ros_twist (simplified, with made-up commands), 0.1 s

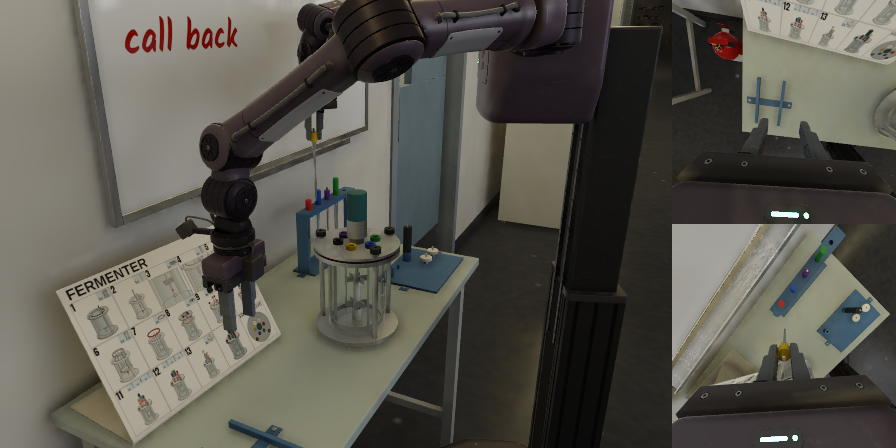R 526 -285 422, 6 -12 -99, -90 -43 0, 16. L 537 348 240, 0 0 -100, -29 -96 0, 44. Base. Camera 252 1108 691, 15 -93 -34, -99 -15 -2

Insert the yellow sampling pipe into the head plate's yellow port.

right_twist: {linear: {x: -0.025, y: 0.236, z: 0.027}, angular: {x: -0.02, y: 0.01, z: -0.73}}
right_gripper: {position: 0.000}
left_twist: {linear: {x: 0.000, y: 0.000, z: 0.000}, angular: {x: 0.00, y: 0.00, z: 0.00}}
left_gripper: {position: 0.044}
cmd_vel: {linear: {x: 0.000, y: 0.000}, angular: {z: 0.00}}
